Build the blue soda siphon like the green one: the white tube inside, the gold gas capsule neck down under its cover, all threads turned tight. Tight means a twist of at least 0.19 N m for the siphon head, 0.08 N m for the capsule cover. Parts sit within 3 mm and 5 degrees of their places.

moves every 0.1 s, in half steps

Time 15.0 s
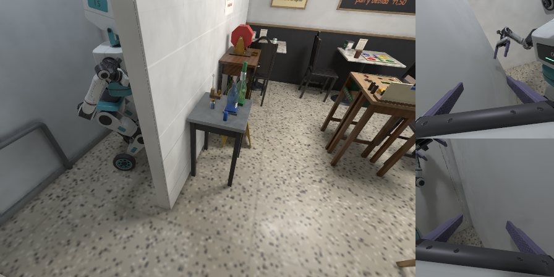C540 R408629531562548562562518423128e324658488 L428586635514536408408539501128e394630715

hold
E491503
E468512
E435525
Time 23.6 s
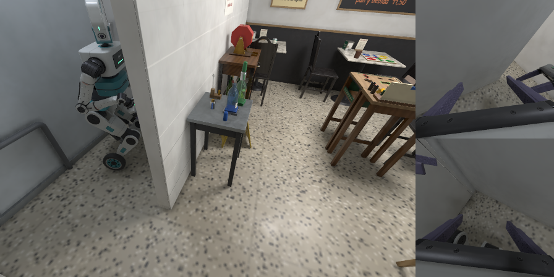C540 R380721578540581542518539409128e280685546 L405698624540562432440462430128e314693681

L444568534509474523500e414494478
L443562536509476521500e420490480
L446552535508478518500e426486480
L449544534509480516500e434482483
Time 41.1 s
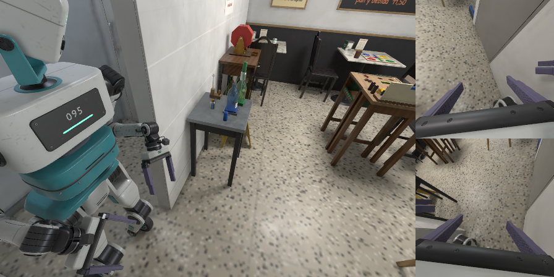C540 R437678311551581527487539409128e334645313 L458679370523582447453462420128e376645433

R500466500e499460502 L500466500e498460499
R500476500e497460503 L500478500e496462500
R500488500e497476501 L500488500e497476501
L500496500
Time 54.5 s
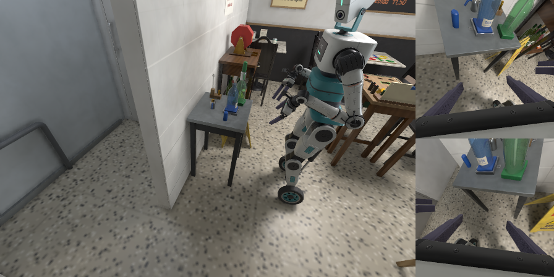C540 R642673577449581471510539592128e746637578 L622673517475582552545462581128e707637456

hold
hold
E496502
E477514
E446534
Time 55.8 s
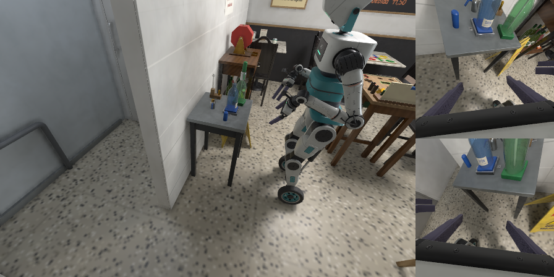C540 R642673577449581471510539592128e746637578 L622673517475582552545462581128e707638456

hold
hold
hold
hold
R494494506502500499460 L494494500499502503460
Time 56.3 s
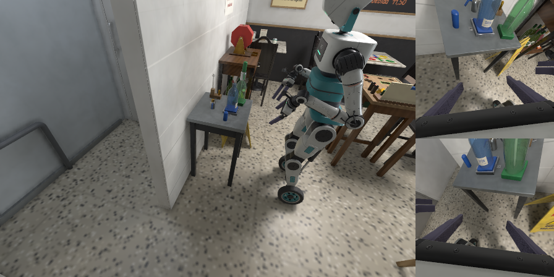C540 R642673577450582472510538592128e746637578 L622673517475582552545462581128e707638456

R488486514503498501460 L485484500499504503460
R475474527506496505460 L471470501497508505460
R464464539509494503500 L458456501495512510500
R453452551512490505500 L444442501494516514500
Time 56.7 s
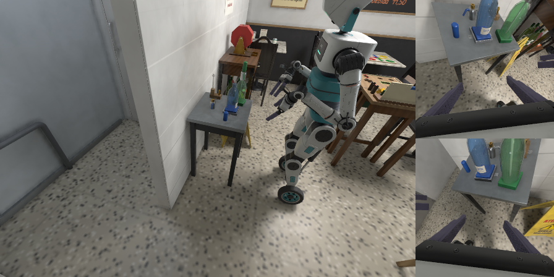C540 R635666584449582474506534594100e739641583 L615665517474582552553467578128e697641456

R444444562513490506460 L435430502493520517500e381522483
R439438566514490506470e416510604 L430424499493522517500e353506454
R440436567514488506500e425488639 L432420497491522518460e342484433
R442434569515488508500e434468641 L437416493491522518460e347460427
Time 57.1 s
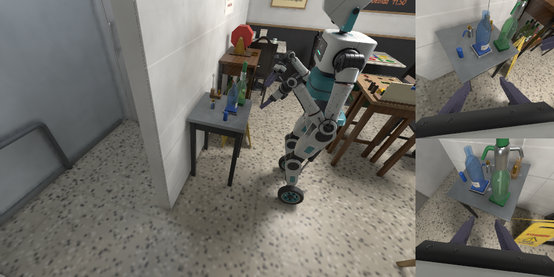C540 R622652599447582478496523597060e720643606 L600648517472581551569481570088e667642447

R447430569515490508500e439454624 L444410490493522517472e358440430
R452426568514490506500e441448605 L451408486493522517500e374424433
R457424568514490506500e443448583 L457412484493520517500e394414437
R460422567515488508500e454440580 L464424486494516514500e422422451
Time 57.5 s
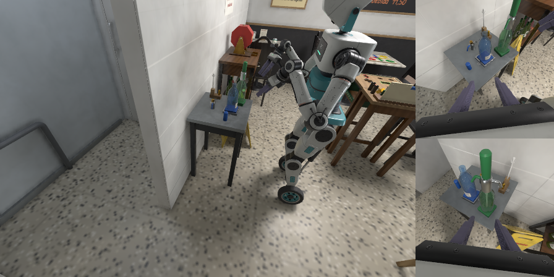C540 R612636614444581483487511599060e707632630 L590629513469581550581494559060e639627432

R466424563514490506500e462436571 L473438488495514510500e445436467
R471434555514492504500e473436561 L483456493496510508500e466454477
R478448543512492505500e484448547 L488474495497506505500e482470483
R484464530 L495488497
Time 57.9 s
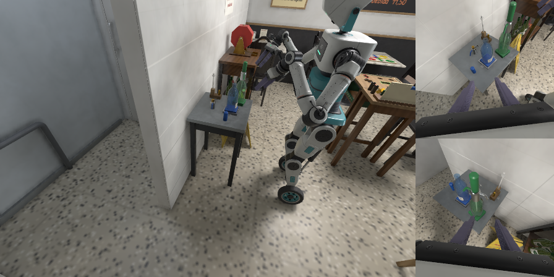C540 R606623625443581488481501598060e700619644 L586620512469581549584500554060e630615427

R491478518503498503500
R494490508
R499496503
hold
hold
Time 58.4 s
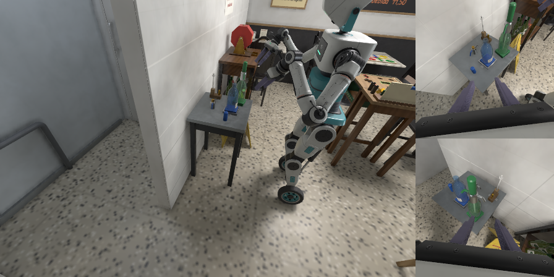C540 R605621626442581488480500598060e699617645 L586620512469581549584500554060e629615426

B501500500
B507500500
B520500500
B534500500
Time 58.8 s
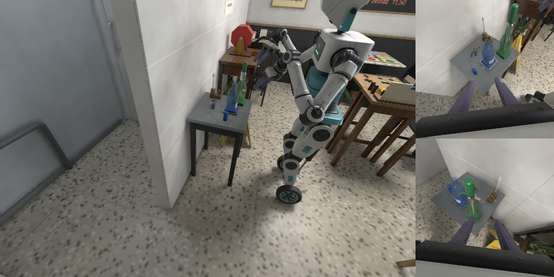C540 R600620628442580488480500598060e695617647 L581620513468581550584500554060e626615427

B545500500
B554500500
B559500500
B560500500
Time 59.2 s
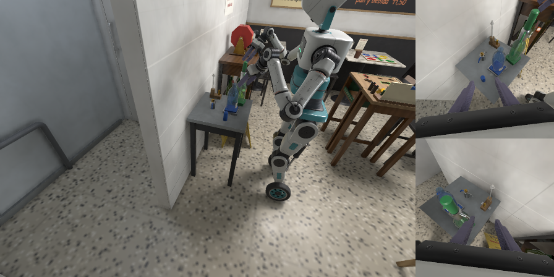C540 R577621635442581488480500598060e674617653 L558620521469581549584500554060e604615434

B558500500
B553500500
B544500500
B532500500
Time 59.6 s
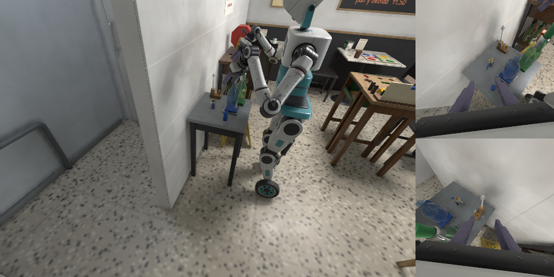C540 R555621642442581488480500598060e651617661 L536621528469581549584500554060e582615442

B519500500
hold
hold
R496502495500502500488 B500500500
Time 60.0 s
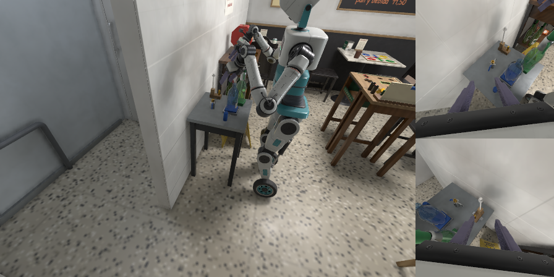C540 R553620643442581488480500598060e647617662 L534620528469581549584500554060e577615443

R485508492500506500500
R471516488500512500500
R462522479500516500500
R449528472502522499500
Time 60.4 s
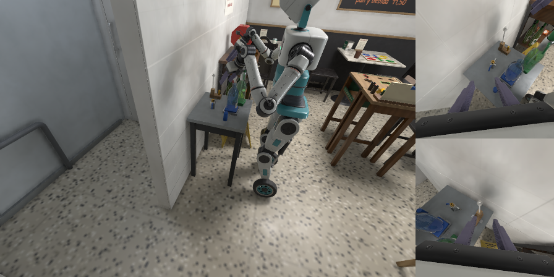C540 R546624639442581494490500600048e642618660 L534620529469581549584500554060e577615443

R437534466500526500500
R433536462501528502500e447512464
R436534464501528504500e452504473
R446530469501524504500e459496482
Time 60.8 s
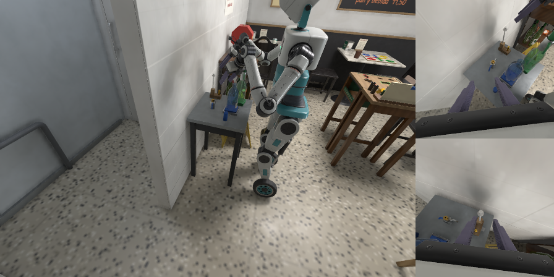C540 R532632631441581507511500599048e629620653 L534620529469581549584500554060e577615443

R457524476501518504500e467492489
R470516486501512502500e480490496
R482510491499508503500e489492499
R492504496
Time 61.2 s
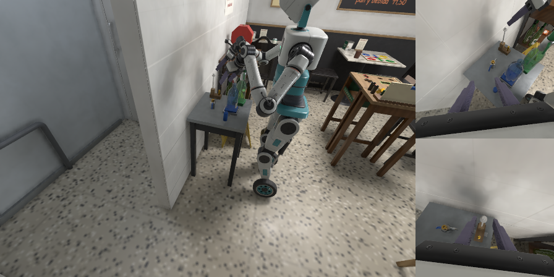C540 R526635628441580512520500598048e624618651 L534620529469581549584500554060e577615443

hold
hold
R500500500
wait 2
R494508500
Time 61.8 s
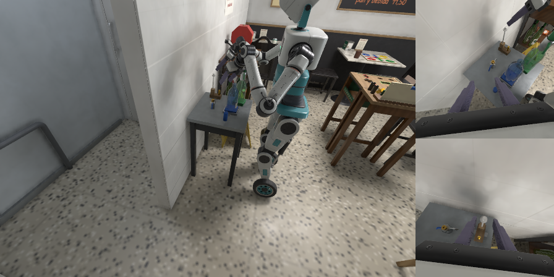C540 R526635628440579512520500598048e624618651 L534620529469581549584500554060e577615443

R488516502
R482528502
R476534503
R474536504
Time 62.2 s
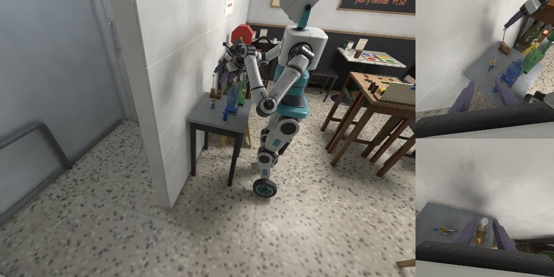C540 R522641629441580512520500598048e623619650 L534620529469581549584500554060e577615443

R477530505
R484522503
R490512501
R496506501
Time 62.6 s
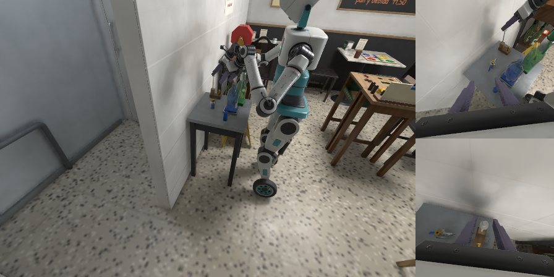C540 R518646629441580512519500598048e623620648 L534620529469581549584500554060e577615443

hold
hold
R500500500500500500497
hold
hold
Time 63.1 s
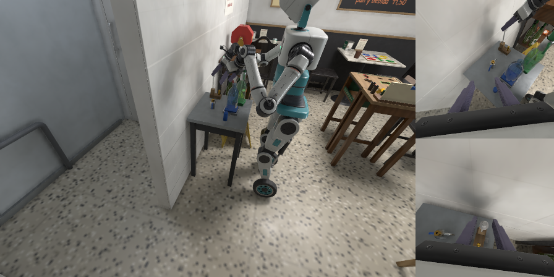C540 R518646629441580512519500598045e623620648 L534620529469581549584500554060e577615443

R500498500500500500497
hold
R500500500500500500497
hold
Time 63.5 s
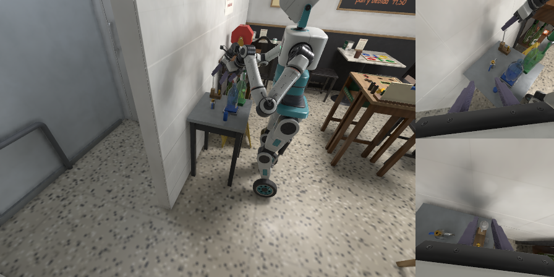C540 R518646629441580512519500598039e623620648 L534620529469581549584500554060e577615443

R500500500500500500497
hold
R500500500500500500497
hold
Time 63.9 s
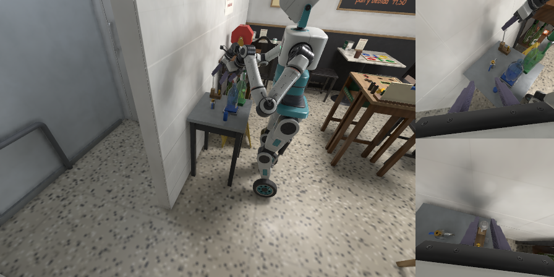C540 R518646629441580512519500598033e623620648 L534620529469581549584500554060e577615443

R500500500500500500497
hold
R500500500500500500497
hold
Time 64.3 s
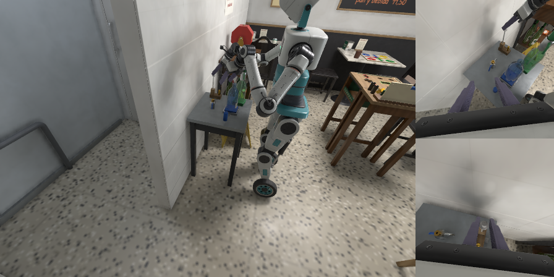C540 R518646629441580512519500598027e623620648 L534620529469581549584500554060e577615443

R500500500500500500497
hold
R500500500500500500497
hold
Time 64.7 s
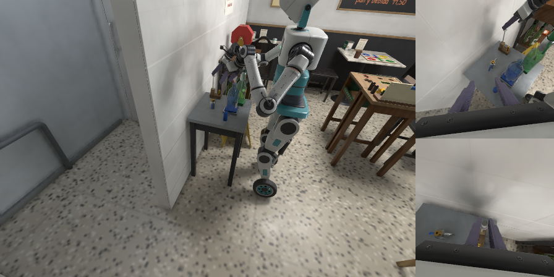C540 R518646629441580512519500598021e623620648 L534620529469581549584500554060e577615443

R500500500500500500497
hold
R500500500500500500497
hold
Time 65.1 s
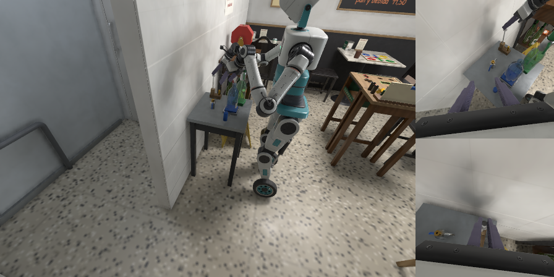C540 R518646629441580512519500598015e623620648 L534620529469581549584500554060e577615443

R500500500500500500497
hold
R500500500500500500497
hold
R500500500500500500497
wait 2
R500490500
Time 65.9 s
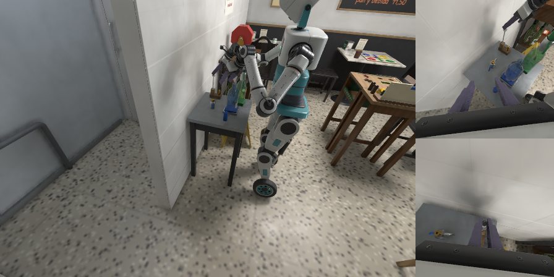C540 R518646629441580512519500598013e623620648 L534620529469581549584500554060e577615443

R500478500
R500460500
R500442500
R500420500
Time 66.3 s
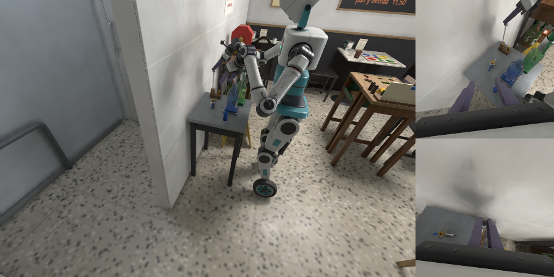C540 R518636630440579512520500598014e620617649 L534620529469581549584500554060e577615443

R501406497e464448520
R506402494499496498500e466430532
R515404489501490496500e472430532
R528410474500482494500e480432529
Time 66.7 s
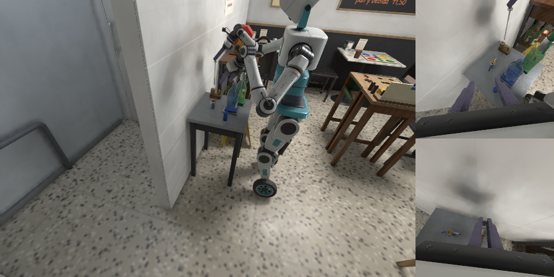C540 R520614627441581509514499599013e613604655 L534620529469581549584500554060e577615443

R541418464500474494500e490436526
R553428454499466492500e498440528
R561434447499460492500e506434532
R565438441499458492500e513428536
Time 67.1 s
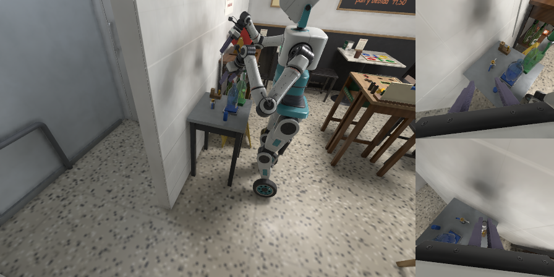C540 R532598617445584495488498599013e612590661 L534620529469581549584500554060e577615443

R566440437498456494500e514430529
R561448428497456497500e510444520
R555456422497456497500e498464507
R547468410496454499500e482484491
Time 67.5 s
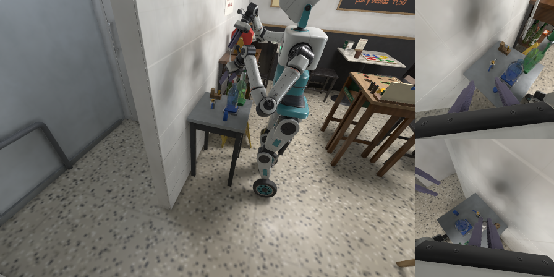C540 R546588601452585477456500590013e613577665 L534620529469581549584500554060e577615443

R538478402494454502500
R531486398495458504500
R527494399494460506500
R520496412494466506500
